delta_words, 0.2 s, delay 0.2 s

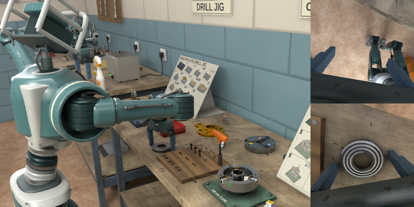R -16 614 1313, 1 100 1, -78 0 63, 106. L -351 316 1492, 0 100 0, 56 0 -83, 110. Base. Camera 628, -2 31 95, 100 7 0

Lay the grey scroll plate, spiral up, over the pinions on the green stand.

R right 0 close 46 B500500500
